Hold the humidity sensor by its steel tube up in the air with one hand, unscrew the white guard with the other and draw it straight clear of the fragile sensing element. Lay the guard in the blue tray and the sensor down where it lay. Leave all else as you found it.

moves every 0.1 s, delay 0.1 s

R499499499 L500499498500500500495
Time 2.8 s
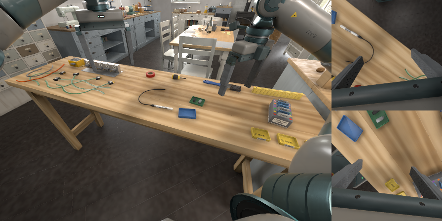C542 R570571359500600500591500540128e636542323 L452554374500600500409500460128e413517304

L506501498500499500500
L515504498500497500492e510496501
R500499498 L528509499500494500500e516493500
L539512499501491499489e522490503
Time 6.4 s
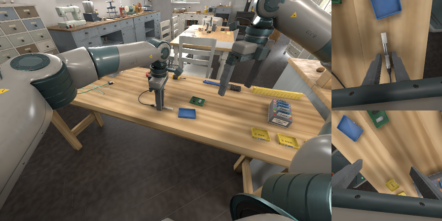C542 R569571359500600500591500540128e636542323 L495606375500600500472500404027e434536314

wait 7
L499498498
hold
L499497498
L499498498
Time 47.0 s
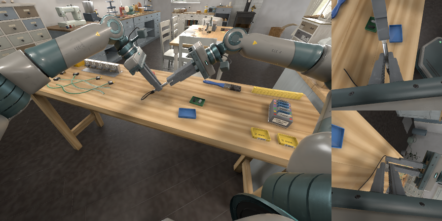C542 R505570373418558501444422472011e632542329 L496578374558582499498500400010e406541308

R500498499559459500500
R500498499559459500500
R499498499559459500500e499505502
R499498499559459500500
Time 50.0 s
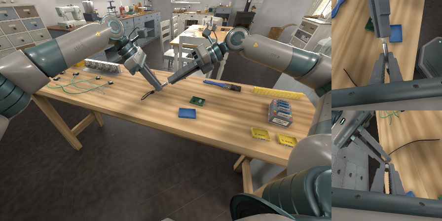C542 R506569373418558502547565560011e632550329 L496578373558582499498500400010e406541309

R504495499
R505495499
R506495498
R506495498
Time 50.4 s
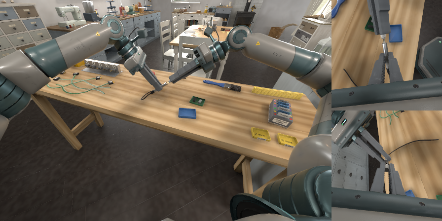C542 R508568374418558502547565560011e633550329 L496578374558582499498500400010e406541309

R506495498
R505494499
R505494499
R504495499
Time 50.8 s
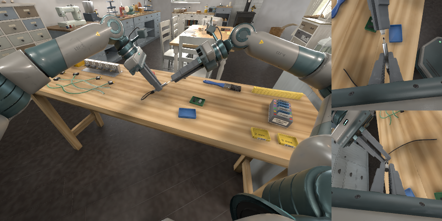C542 R510566374418558502547565560011e634550328 L496578374558582499498500400010e406541309

hold
hold
hold
R506494498494504500500
R511491498487509500500
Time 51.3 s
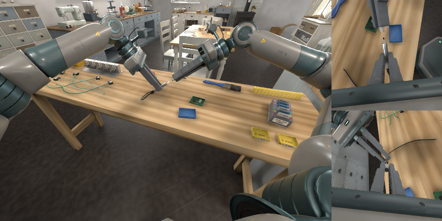C542 R511566374418558502548566558011e634550327 L496578374558582499498500400010e406541309

R511490498474518500500 L499500498500501503500
R507494498463526500500 L498501498500502506500
R503497499455532500500 L498504499501504509500
R501498499453534500500 L498507499501506513500
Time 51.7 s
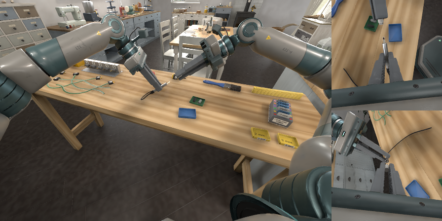C542 R514563373418558501556579525011e636549325 L496578374554584498497500400010e408539309

R500498499452534501500 L500510499501507516500
R501498498452534501500e501495498 L500512499502508519500
R501498498451534501500 L500514498502509520500
R501497498451535501500 L499514499503509521500
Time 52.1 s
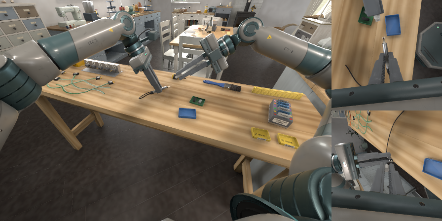C542 R515563373418558502552574458011e636548325 L496582374538592495488500401010e419534311

R500498498451535500500 L499515499504509521500
R500498498451535500500 L499515500504508520500
R500498499451534500500 L499514500504508518500
R501498498454532500500 L498512500504507516500
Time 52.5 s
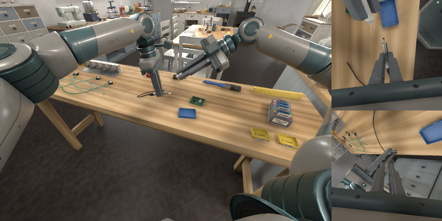C542 R515563373418558502518528406011e636547324 L496588374512599497477500403010e430530312

R507500496467523500500 L498509500503505512500
R513502493483513499500 L498507499502504509500
R518512488494505498500 L499504499
R519523484499502497500 L500501498501501502500
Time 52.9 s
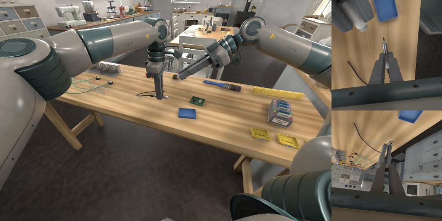C542 R518564372419558502498500400011e638548321 L495591374500600499472499404010e436529313

R517536480500500496500
R514545479500500495500 L499499499
R510552480500499495500
R506554483499500496500
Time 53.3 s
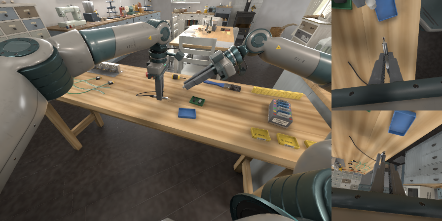C542 R523576366421562502498500400011e643552315 L495592374500600500472500404010e436529313

R501550487500500497500
R498543491500500498500
R496532494
R496523496
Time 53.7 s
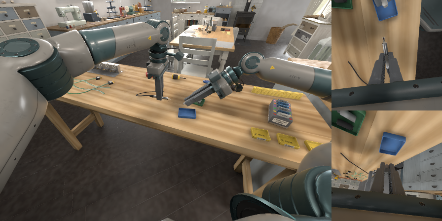C542 R523594362423564502498500400011e645554313 L495592375500600500472500404010e436529313

R497513497
hold
hold
hold
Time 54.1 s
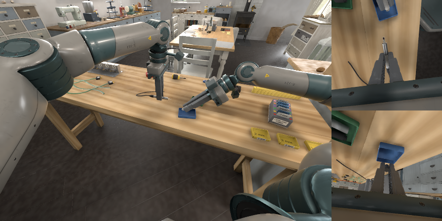C542 R523597362423564502498500400011e644555313 L495592374500600500472500404010e436529313

R499503500
R499508500
R499511500
R499512499
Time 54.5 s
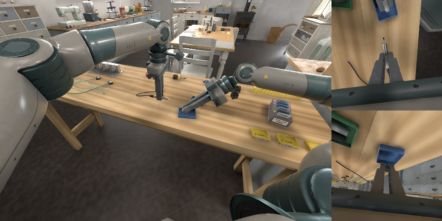C542 R523600362423564502498500400011e644555313 L495592375500600500472500404010e436529313

R499509499
R499506499
hold
R499500499500500500510
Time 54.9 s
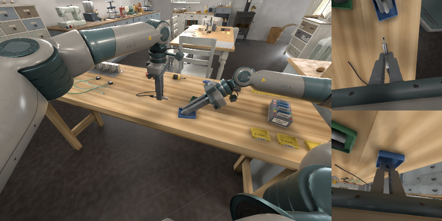C542 R522602362423564502498500400011e644556313 L495592375500600500472500404010e436529313

R500499499500500500508
hold
hold
hold
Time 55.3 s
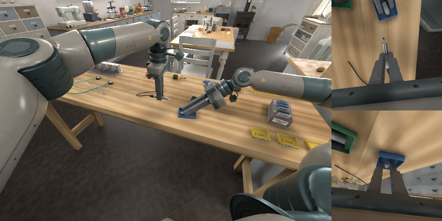C542 R523603362423564501498500400019e644556313 L495592375500600500472500404010e436529313

hold
R499499498
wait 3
R502492499 L499502498
R504485499 L500505498
R508477499 L499509498
R511472498501500500510 L500512498
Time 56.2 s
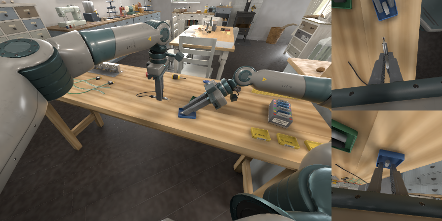C542 R523600362423564502498500400019e645555312 L495593374500600500472500404010e436530313

R516468498 L499515499
R519466498500500500511 L500516499
R522465498 L500517499
R524466499500500500506 L500517498
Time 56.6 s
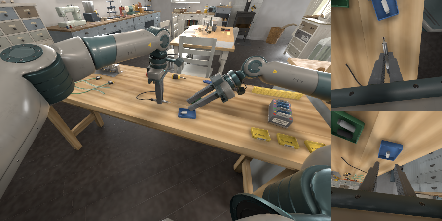C542 R529590362423564502498500400040e647554308 L495598375500600500472500404010e435533314

R523470499 L499515498
R520474498500500500504 L499513498
R516480498 L499510499
R512484498 L500508499
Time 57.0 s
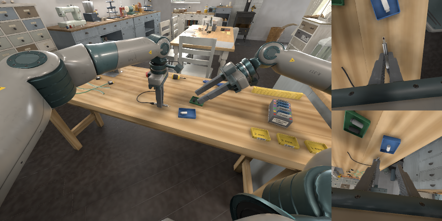C542 R537579362423564502497500400050e649554304 L495604374500600500472500404010e434536314

R509489499
R505493499 L500502498
hold
L499500498500501500516
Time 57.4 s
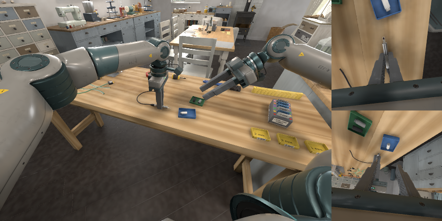C542 R540577362423564502497500400050e650554303 L495605374500600500472500404010e434537314

hold
hold
hold
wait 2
L500494499
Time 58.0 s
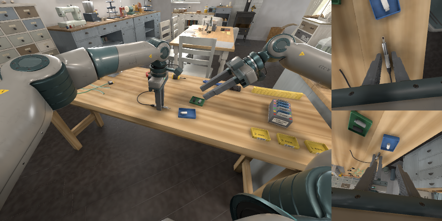C542 R540577362423564502497500400050e650554303 L495606374500600500471500404026e434537314

L500488499501499500503
L500479499
L500472499501500500518
L499463499500500500500
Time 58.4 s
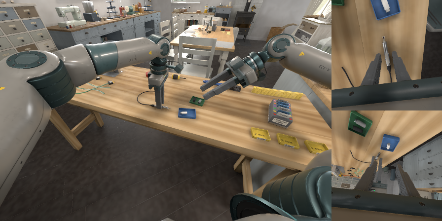C542 R540577362423564502497500400050e650554303 L495599375500600501472501404047e434534314

L499457499500500500512
L499457498
L500460498
L500468498
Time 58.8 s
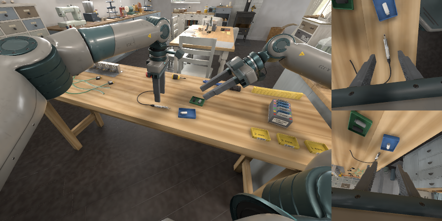C542 R540577362423564502497500400050e650554303 L495585375500600500472500404059e436527312

L500476498
L499485499
hold
hold
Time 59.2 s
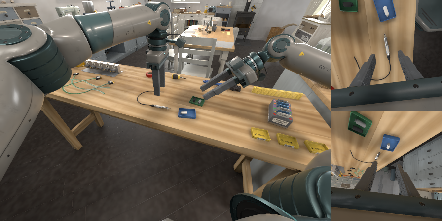C542 R541577363423564501499500400050e652554306 L496580375500600500473500404059e440523310

hold
L500499498
hold
hold
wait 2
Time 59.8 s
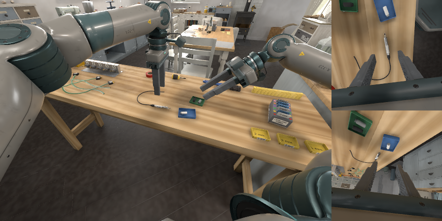C542 R540577362423564502497500400050e650554303 L495581375500600500472500404059e438523311

hold
hold
hold
hold
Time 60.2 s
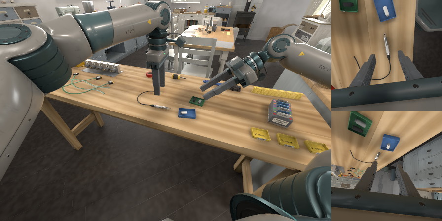C542 R540577362423564502497500400050e650554303 L495581375500600500472500404059e438524311

hold
